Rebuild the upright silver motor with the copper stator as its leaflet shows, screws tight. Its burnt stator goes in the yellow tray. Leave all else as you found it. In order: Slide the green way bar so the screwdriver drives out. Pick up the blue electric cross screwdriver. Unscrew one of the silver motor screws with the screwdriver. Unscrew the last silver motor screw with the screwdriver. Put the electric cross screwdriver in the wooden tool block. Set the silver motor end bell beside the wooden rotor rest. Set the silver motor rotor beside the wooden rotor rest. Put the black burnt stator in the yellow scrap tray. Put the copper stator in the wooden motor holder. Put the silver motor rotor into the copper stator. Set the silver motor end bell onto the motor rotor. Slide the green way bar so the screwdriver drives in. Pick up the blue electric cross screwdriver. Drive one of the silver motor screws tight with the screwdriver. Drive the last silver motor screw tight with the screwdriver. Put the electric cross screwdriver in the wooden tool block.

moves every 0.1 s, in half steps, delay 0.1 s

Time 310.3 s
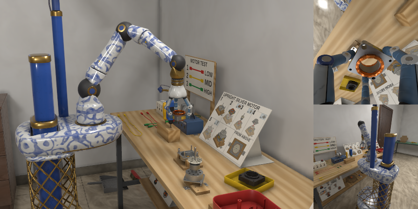C514 R529607621502600504585496553076t500465646i544525646m454526646e462510661

R539554426499526496500e567552471
R533564434497522497500
R523570452499514499500
R514566472499508499500m537492491
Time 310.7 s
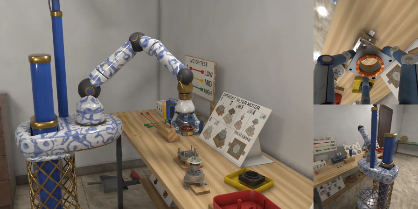C514 R537622605503600503593496537076t500465646i544525646m454526646e478522655

R506548486
R501528496500502497500t500507498
R501510501
R501498501
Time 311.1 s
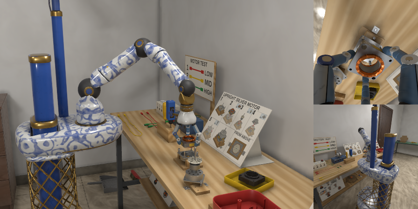C514 R538632602503600503594496534076t500465646i544525646m454526646e484529651

hold
hold
R497506500
R496516499499500501500
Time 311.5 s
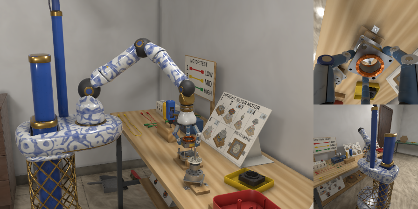C514 R538633602504600503594495535076t500465646i544525646m454526646e485529651

R497520497497500503500
R497520497
R499520499
R499518501500500500500
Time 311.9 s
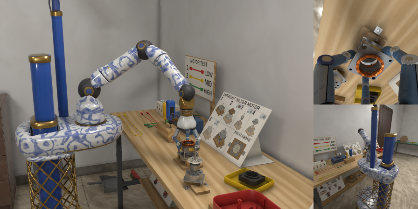C514 R537638602502600501594497535076t500465646i544525646m454526646e486531651

R499518501e511516503
R500520500
R500518500
R500516500
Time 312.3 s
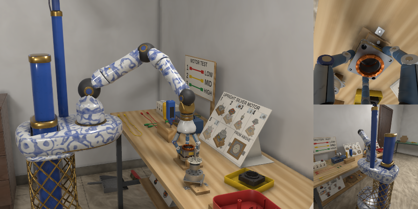C514 R537644602502600501594498535076t500465646i544525646m454526646e489535651

hold
R500498500
hold
Ri463493490
R500502500t500505499i473490494m527490495
Rt500502499i490498499m510498499
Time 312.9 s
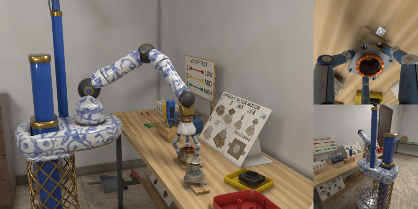C514 R537645602503600501594497535077t500464646i544524646m454525646e489536651

R500504500t500499500i500501500m500501500
Rt500499500i501501500m499501500
Rt500498500i501501500m499501500
Rt500497500i501501500m499501500
Rt500492500i504503500m496503500
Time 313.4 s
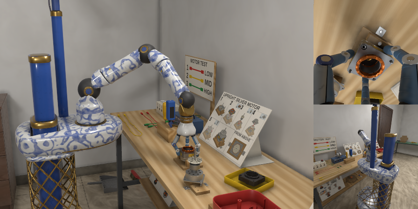C514 R537645602502600501594497535081t500463646i546525646m452527646e489536650

Rt500482500i510507500m490507500
Rt500480500i511507500m489507500
Rt500485500i506504500m494504500
R500498500i501501500m499501500
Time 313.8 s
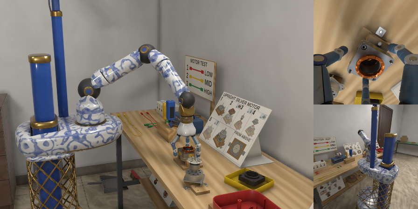C514 R537645602502600501594497535108t500444646i556532647m443533646e489536650

R499490501i497499500m503499500
R499478501t500505500i498499500m502499500
R500454497t500511500i494497500m506496500
R500432494t500510500i490494500m510494500
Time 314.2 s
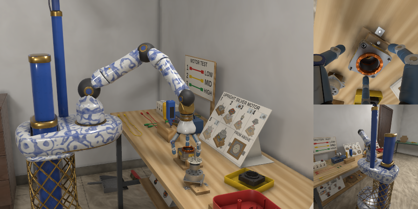C514 R537642602502600501594497535107t500443646i554531647m444532646e488534651

R500414489t500505500i489494500m511494500
R500404483500502500500t500502500i489494500m511494500
R502410473499508493500t500502500i496497500m510494500e472464500
R502424462496518484500t500503500i496497500m505497500
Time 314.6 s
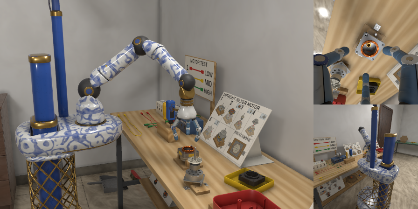C514 R538620598505600501595495532082t500451646i542524647m457525646e481524651

R502448459493524479500t500504500i496498500m504497500
R501468458493526476500t500501500i498499500m501499500
R502482459492526474500t500507500i490495499m510494499
R502488459490528476500t500500501i499500500m501500500
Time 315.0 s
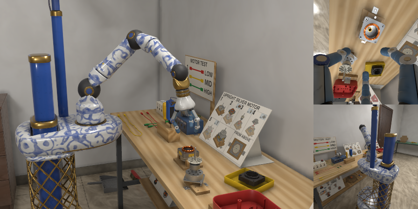C514 R539611588522597493597479514073t500454646i539522646m462522646e475518650

R502492456493530479500t500507500i491495499m509495499
R503494452496532482500t500499500i503501500m497502500
R505496445500534489500
R506498444503534497500m495503501
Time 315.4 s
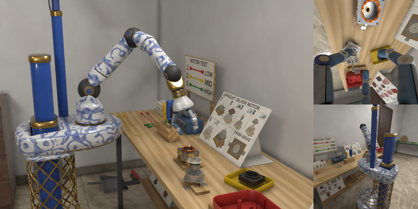C514 R539610577532593483594467491067t500457646i536521646m465520646e474517647

R508502442507534504500e541542482
R508504445511532511500e548554469
R508506448515528516500e547558454
R506508449518526519500
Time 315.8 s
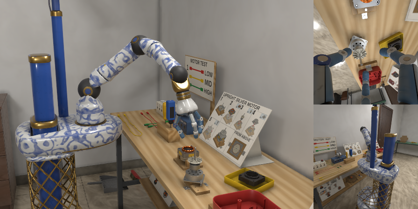C514 R541611565520597485591476466072t500456646i538522646m462522647e484528641

R508510451518526519500
R508516451517526520500
R505530456514522517500
R506546463513518513500
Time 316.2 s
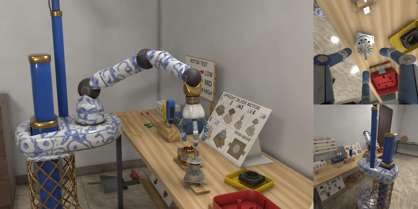C514 R541614556505600495586493449072t500456646i538522646m462522647e490540628

R505544479508510506500
R500534492503504500500
R500518500
hold
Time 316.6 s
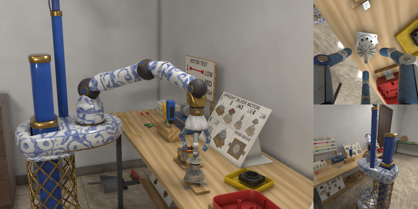C514 R541623553500600500582500443072t500456646i538522646m462522647e491551617

hold
hold
R497506503
R497516506t500502500i498499500m502499499
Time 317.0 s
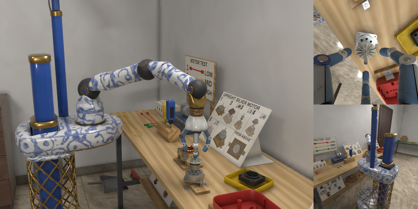C514 R542623552501600500582499443072t500456646i538522646m462522647e491551617

R498528507t500504500i495498500m505497499
R498538507t500502500i498499500m502499500
R500534506t500504500i495497500m505497500
R500524503t500499500i501500500m499500500
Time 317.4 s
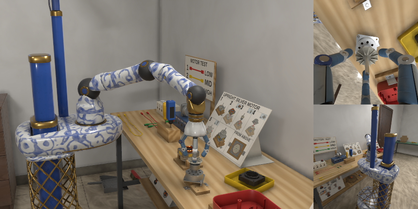C514 R541631554501600500582499443065t500459646i535520646m465520646e493552619

Rt500499500
Rt500499500m498501500
hold
R500500500t500505500i496498500m504498500
hold
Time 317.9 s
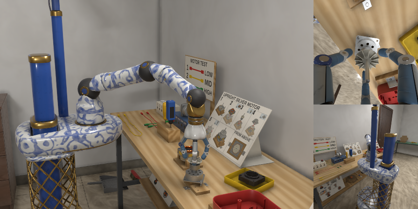C514 R541632554501600500582499443066t500459646i536520646m464520646e493553619

Rt500505500
Rt500505500i496498500m504498500
Rt500505500i496498500m500501500
Rt500505500i500501500
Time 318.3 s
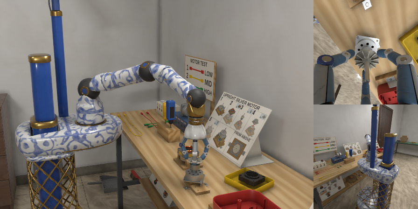C514 R541632554501600500582499443058t500464646i532518646m467519646e493553619

R500500500501500501500t500505500i501501500m499501500
Rt500503499i495497499m505497499
Rt500511496i482489494m517490495
Rt500520492i472484488m528484489
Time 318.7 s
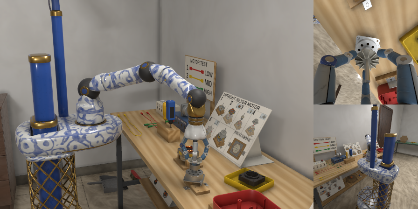C514 R541632554500600500582500443055t500469647i532519646m467519646e493553618

Rt500523490i470483485m530483486
Ri471484486
hold
hold
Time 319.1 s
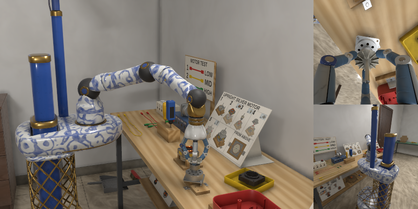C514 R541633554500600500582500443051t500470646i530517646m469518646e493553618

R500488500
R500478500
R497466500
R497456503e497486508
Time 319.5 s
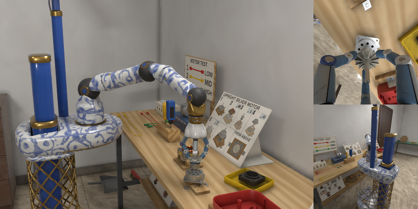C514 R541630554500600500582500443051t500470646i530517646m469518646e493552618

R500442514500506500500
R500438528500514500500
R495460547500524500500
R496486562500532500500
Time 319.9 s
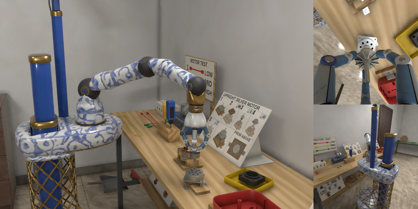C514 R541619557500600500579500439051t500470646i530517646m469518646e492547622

R496498571501536501500
R496498571501536501500
R495498569501536501500
R496498571501536501500e498488564
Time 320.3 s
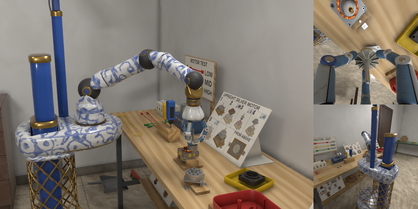C514 R540618572501600501560500420051t500470646i530517646m469518646e491540636

R496498571501534501500
R496498571501534501500
R496498568501536501500
R495498566501534501500
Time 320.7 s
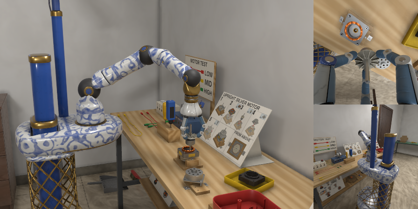C514 R540618589501600501533501406051t500470646i530517646m469518646e489536653

R496498562501530501500
R497498551501526501500
R498504533501518501500e497506528
R500508517501508501500
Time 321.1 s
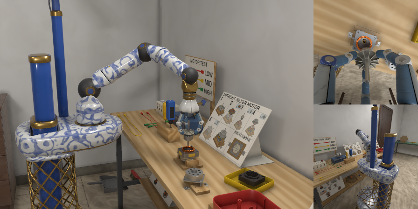C514 R539618602501600502512502401051t500470646i530517646m469518646e487535662

hold
R499500501500500500500
Rt500521491i471483486m530485486
hold
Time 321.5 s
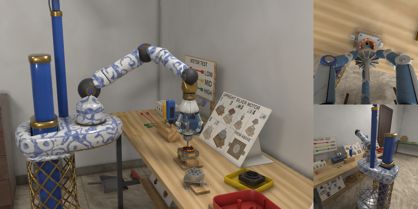C514 R539619603500600502510502400051t500470646i530517646m469518646e487536663

R500500500
R500508500
R501518499499500501500
R503534500
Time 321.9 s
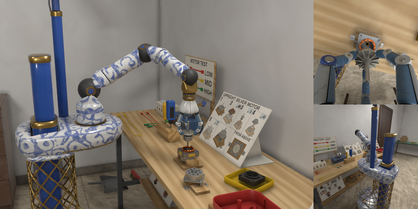C514 R539620603500600502510502400051t500470646i530517646m469518646e488536663

R504548501497500500500
R504544501
R501534501
R500524500
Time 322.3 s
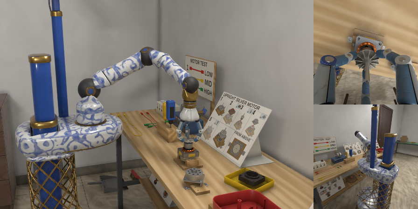C514 R540630603500600501509501400051t500470646i530517646m469518646e490541663

R500518500
R500518500
R500518500
R499516501
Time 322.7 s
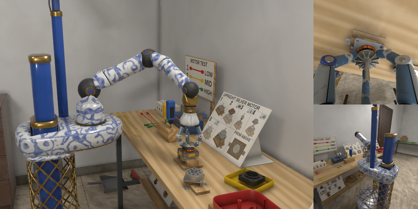C514 R540636603500600501510501400051t500470646i530517646m469518646e492544663

R497514500e506512506
Re504510504
R500500500
hold
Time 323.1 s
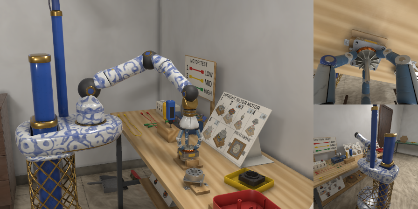C514 R540638603500600501509501400051t500470645i530517646m469518646e492545663

hold
R500500500t500511497i484491495m516491495
Rt500499500i499500500m501500500
Ri501500500m499500500
R500500500t500499500i501501500m499501500
Rt500499500i501501500m499501500
Rt500498500i502501500m498501500
Rt500488500i507504500m493504500
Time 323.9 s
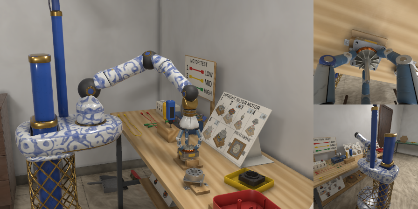C514 R540638603500600501510501400056t500468646i532518646m467519646e492545663

Rt500488500i508505500m492505500
Ri505503500m495503500
Rm499501500
hold
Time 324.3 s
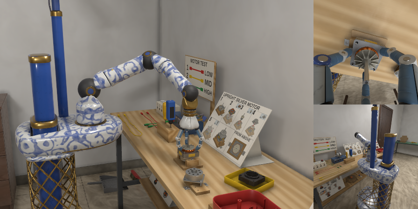C514 R540638603500600501510501400074t500456646i539522646m460523646e492545663

hold
hold
R500490500t500500501
R500476500
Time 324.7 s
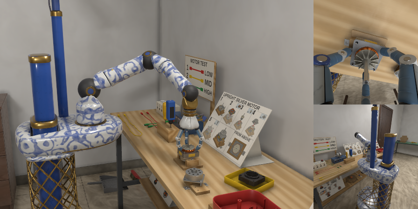C514 R540638603500600501510501400074t500455646i539522646m461523646e492545663

R500456500
R499438496t500497500i503502500m498501500
R499426479497502497500t500494500i505503500m495502500
R500428463494502491500
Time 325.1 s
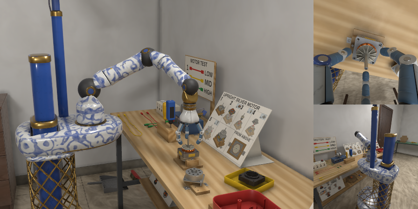C514 R540629603500600500510500400075t500455647i539522646m460523646e490540663

R501450452492504483500e485470493
R499472448488504473500e483472500
R498484446485504470500
R496486442485506470500m500501500
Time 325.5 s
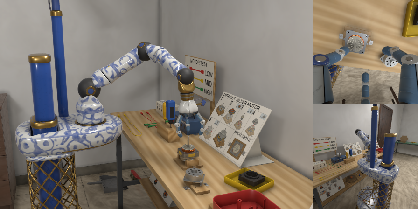C514 R540617591516598492506491401085t500450647i544525646m456525646e485531661

R499490428488508476500
R504494412492510483500
R505500408500508500500
R508506414510508519500e542556417
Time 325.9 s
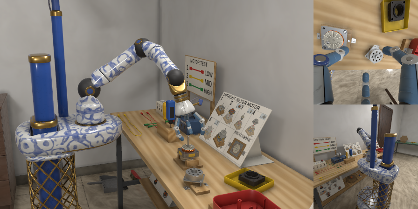C514 R541615577530594484499484401085t500449647i544525646m456526646e485529655

R508514422515506527500e544572404
R505522431517506528500e531574394
R504542438515506527500e520580391
R505562448514504523500e508586400
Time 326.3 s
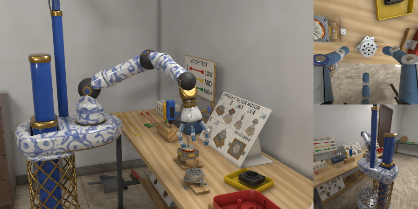C514 R541619558508599494495495400085t500449647i544525646m456526646e494549628

R505572468508502511500
R502570487503500503500
R500550500
R500530500
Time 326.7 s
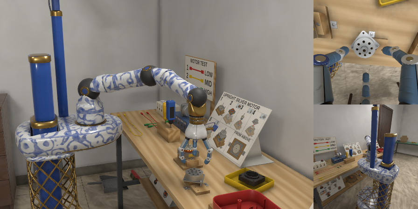C514 R541635552499600500494500400085t500449647i544525646m456526646e495560619

R500512500
hold
hold
hold
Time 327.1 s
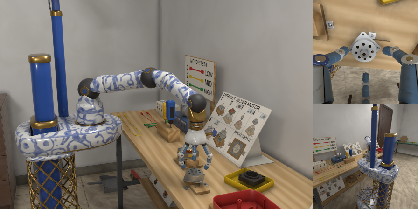C514 R541637552500600500494500400085t500449647i544525646m456526646e495560619

R501508504
R500520508t500502500i498499500m502499500
R500536508t500504500i495497500m505497500
R500548508t500502500i498499500m502499500
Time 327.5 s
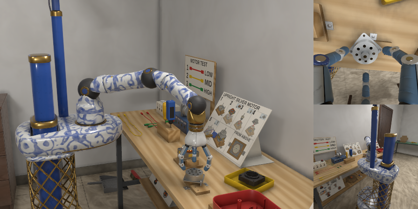C514 R541642554500600500494500400082t500451647i542524646m458525646e496562620

R500542506t500504500i495497500m505497500
R501526501t500499500i501501500m499500500
R500512500
hold
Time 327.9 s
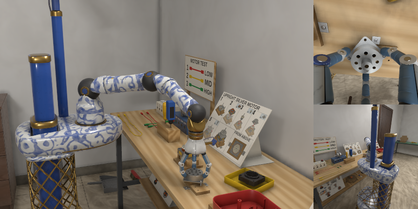C514 R542648554500600500494500400078t500452647i540523646m460523646e496565620

hold
Rt500503500i497498500m503499500
Rt500505500i496497500m504498500
hold
Rt500505500i496498500m504497500
